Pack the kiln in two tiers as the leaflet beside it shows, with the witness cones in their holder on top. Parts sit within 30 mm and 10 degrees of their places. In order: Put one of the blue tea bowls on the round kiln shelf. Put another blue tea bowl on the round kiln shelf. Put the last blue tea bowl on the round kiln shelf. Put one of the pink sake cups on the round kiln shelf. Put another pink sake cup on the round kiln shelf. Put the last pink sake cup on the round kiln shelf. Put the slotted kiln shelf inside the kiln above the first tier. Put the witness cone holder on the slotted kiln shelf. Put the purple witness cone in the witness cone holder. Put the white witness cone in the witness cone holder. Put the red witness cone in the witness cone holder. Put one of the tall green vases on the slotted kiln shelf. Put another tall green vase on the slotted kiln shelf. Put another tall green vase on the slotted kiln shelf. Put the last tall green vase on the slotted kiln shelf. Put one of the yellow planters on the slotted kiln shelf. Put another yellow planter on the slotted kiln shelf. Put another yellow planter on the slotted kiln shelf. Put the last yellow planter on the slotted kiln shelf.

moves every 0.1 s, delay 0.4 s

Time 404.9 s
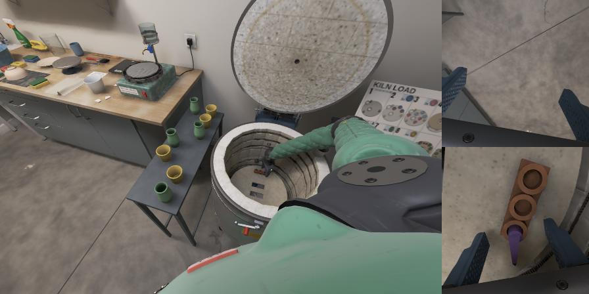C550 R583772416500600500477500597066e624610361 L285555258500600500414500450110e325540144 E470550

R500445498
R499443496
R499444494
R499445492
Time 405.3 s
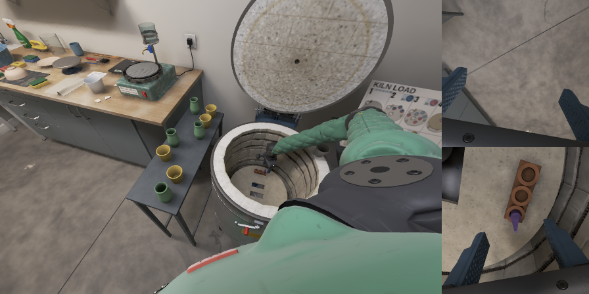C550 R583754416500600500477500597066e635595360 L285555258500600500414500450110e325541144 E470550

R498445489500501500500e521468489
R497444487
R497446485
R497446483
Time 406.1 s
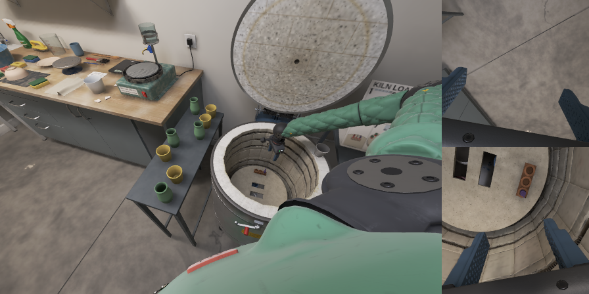C550 R581708409500600501478499598066e656567349 L285555258500600500414500450110e325540145 E470550

R514453474
R523457471500501501500
R529464469e522473461
R535472468499501500500e520474460
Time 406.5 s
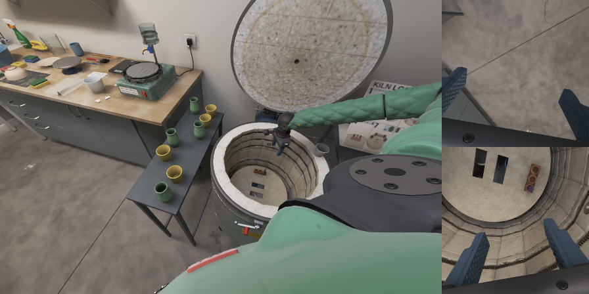C550 R581686402501600501479500598066e665556339 L285555258500600500414500450110e325540145 E470550

R539477468e517474460
R542484468e515473460
R545490468e513473459
R547494468500501500500e511474459
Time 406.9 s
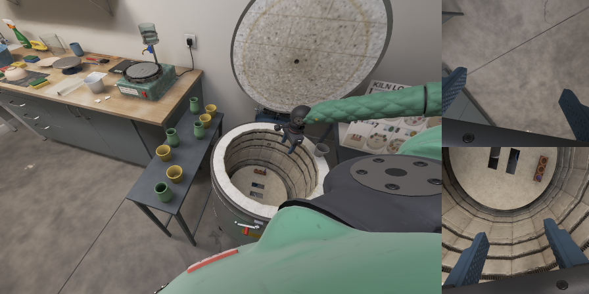C550 R590669390500600501480499598066e674543321 L285555258500600500414500450110e325540145 E470550

R547497470
R548499470
R547501471
R548502471e502480470
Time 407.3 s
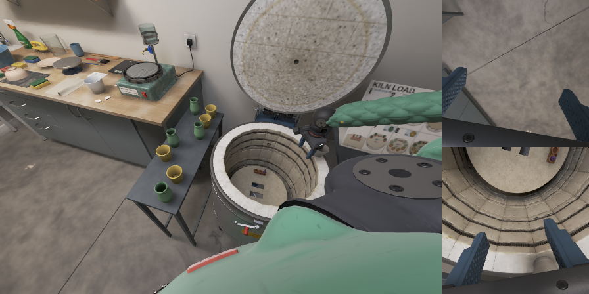C550 R608663377500600500480500598066e680531304 L284555258500600500414500450110e325540146 E470550

R549502471500501500500e502482468
R549502470e500483472
R549502470e499482475
R546502471e499485476
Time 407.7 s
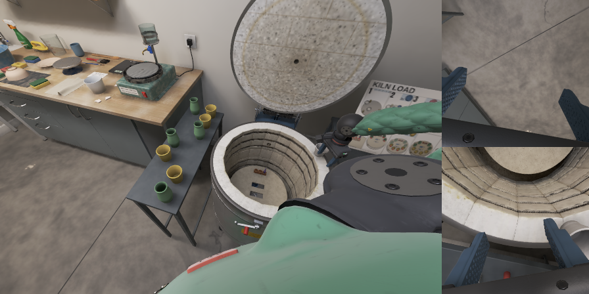C550 R628664365500600500481500598066e682521289 L284555259500600500414500450110e324540146 E470550

R541501475e499489479
R536501479500501500500e499491483
R529501483e499493488
R517500490e499497494
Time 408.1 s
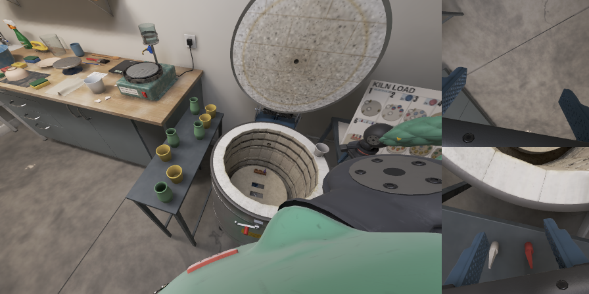C550 R648665353500600500482500598066e681513278 L284555259500600500414500450110e324540146 E470550

hold
hold
hold
R501514499500499500496
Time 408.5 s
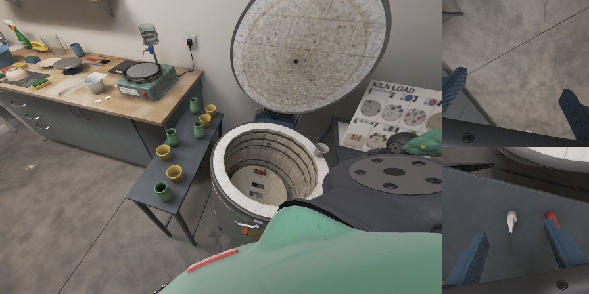C550 R661666345500600500483500599066e681510272 L284555259500600500414500450110e324539147 E470550

R501528499
R501534500e504521523
R500533500500499500496e503521523
R501528499e502518520
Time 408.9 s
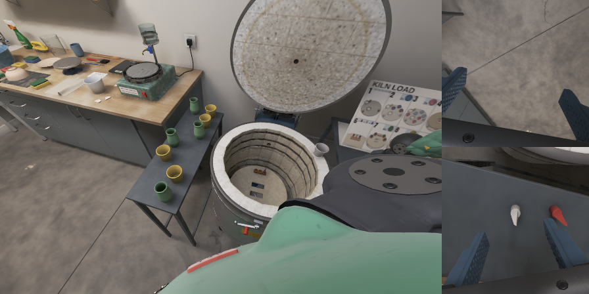C550 R662666345500600500483500599066e681511273 L284555259500600500414500450110e324539146 E470550

R500522499500500500496
R501511499500500500500
R500503499500500500496
hold
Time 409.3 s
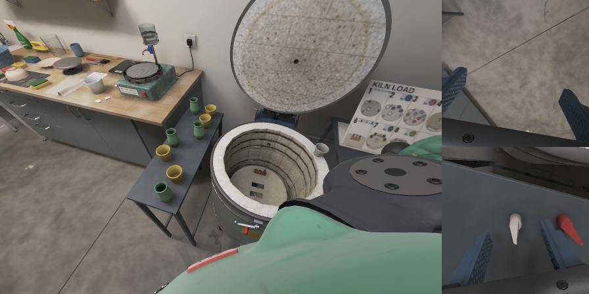C550 R662680345500600500481500598058e682519282 L284555259500600500414500450110e324539146 E470550

R500498499500500500496
hold
R500499500500500500496
hold
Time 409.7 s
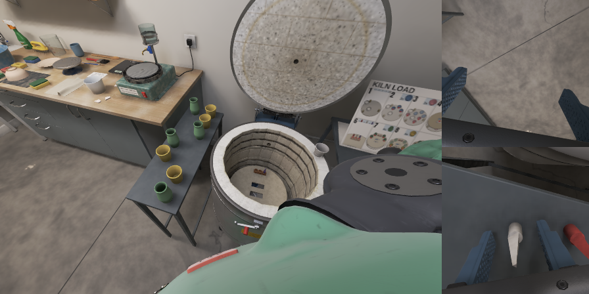C550 R662685345500600500481500598050e682521285 L284555259500600500414500450110e324540146 E470550

R500499499500500500496
hold
R501499499500500500496
hold
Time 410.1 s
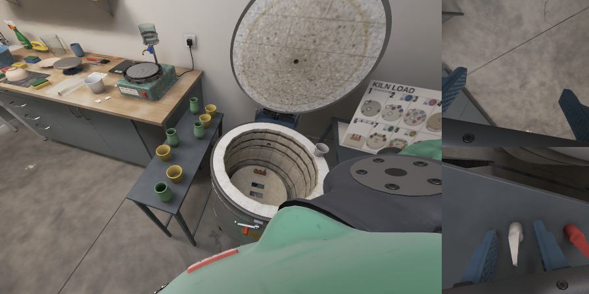C550 R662684345500600500481500598042e682521285 L284555259500600500414500450110e324540146 E470550

R500499499501500500496
hold
R500499499500500500496
hold
